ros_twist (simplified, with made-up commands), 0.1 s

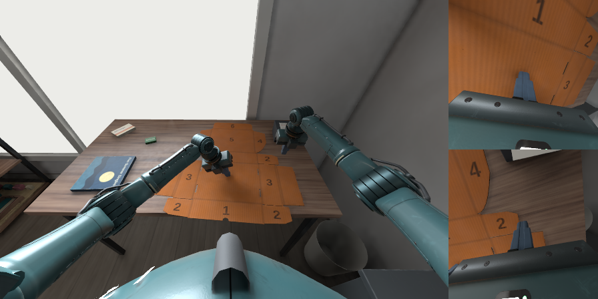R 644 -252 62, 20 -1 -98, -3 -100 0, 0. L 546 1 17, 15 -41 -90, -4 -91 41, 0. Base. Camera 112 2 546, 74 2 -67, 3 -100 0

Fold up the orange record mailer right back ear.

right_twist: {linear: {x: -0.002, y: -0.006, z: -0.003}, angular: {x: 0.00, y: 0.00, z: 0.00}}
right_gripper: {position: 0.000}
left_twist: {linear: {x: -0.006, y: 0.004, z: -0.014}, angular: {x: 0.00, y: 0.00, z: 0.00}}
left_gripper: {position: 0.000}
cmd_vel: {linear: {x: 0.000, y: 0.000}, angular: {z: 0.00}}
